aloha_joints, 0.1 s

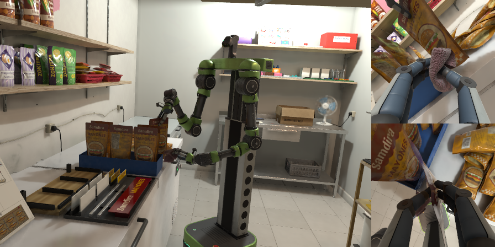R joints 0 8 140 37 -110 117, 492 -173 1121, 42 -8 -91, -20 -98 0, 0, tips 0 -4 146, 12 11 149, -12 12 150. L joints -15 -17 95 76 -62 -51, 426 -54 940, 60 -77 21, -43 -53 -73, 1, tips 0 13 145, 12 -5 147, -12 -5 147. Torso joints 680. Base. Camera 1457 1576 1477, -55 -82 -17, -83 55 6
[-0.260, -0.305, 1.666, 1.326, -1.082, -0.891, 0.01, 0.000, 0.013, 0.145, 0.012, -0.005, 0.147, -0.012, -0.005, 0.147, 0.008, 0.133, 2.443, 0.652, -1.926, 2.039, 0.00, 0.000, -0.004, 0.146, 0.012, 0.011, 0.149, -0.012, 0.012, 0.150, 0.680, 0.000, 0.000, 0.000]

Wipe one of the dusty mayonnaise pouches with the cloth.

[-0.260, -0.305, 1.664, 1.329, -1.083, -0.892, 0.00, 0.000, -0.011, 0.133, 0.012, 0.013, 0.137, -0.012, 0.013, 0.138, 0.078, 0.066, 2.452, 0.805, -1.979, 1.884, 0.00, 0.000, 0.016, 0.135, 0.012, -0.009, 0.140, -0.012, -0.009, 0.140, 0.681, 0.000, 0.000, 0.000]
